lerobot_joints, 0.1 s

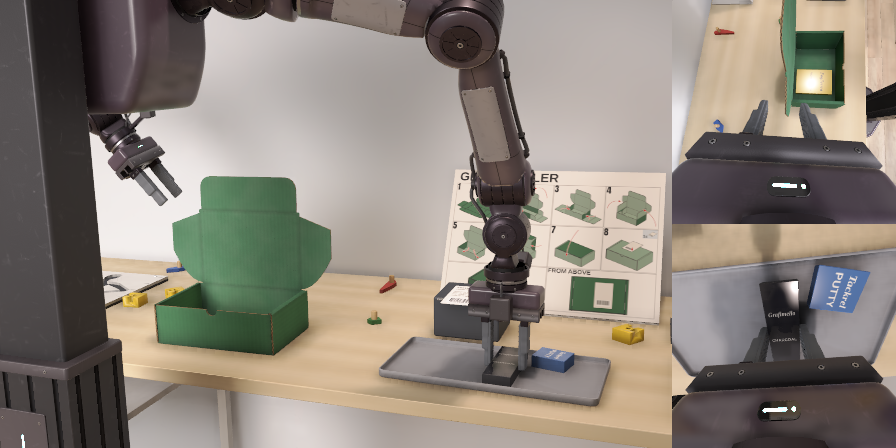R joints 46 72 -101 72 -35 3 95, 315 -532 25, 0 0 -100, -5 -100 0, 43. L joints 47 69 -67 111 -50 7 32, 431 161 253, 12 -62 -78, -99 -2 -14, 45. Torso joints 901. Base. Camera -894 -745 492, 91 37 -19, 37 -93 -3
{"right_j1.pos": 45.8, "right_j2.pos": 72.2, "right_j3.pos": -101.1, "right_j4.pos": 71.8, "right_j5.pos": -35.2, "right_j6.pos": 2.6, "right_j7.pos": 95.3, "right_grip.pos": 39, "left_j1.pos": 46.8, "left_j2.pos": 69.0, "left_j3.pos": -67.2, "left_j4.pos": 111.3, "left_j5.pos": -49.6, "left_j6.pos": 7.3, "left_j7.pos": 32.0, "left_grip.pos": 41, "t1.pos": 901.0, "forward.pos": 0.0, "left.pos": 0.0, "turn_left.pos": 0.0}

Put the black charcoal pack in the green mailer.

{"right_j1.pos": 48.2, "right_j2.pos": 77.7, "right_j3.pos": -99.3, "right_j4.pos": 79.2, "right_j5.pos": -38.6, "right_j6.pos": 0.2, "right_j7.pos": 95.9, "right_grip.pos": 30, "left_j1.pos": 46.7, "left_j2.pos": 69.2, "left_j3.pos": -67.2, "left_j4.pos": 111.5, "left_j5.pos": -49.5, "left_j6.pos": 7.3, "left_j7.pos": 32.0, "left_grip.pos": 41, "t1.pos": 901.0, "forward.pos": 0.0, "left.pos": 0.0, "turn_left.pos": 0.0}
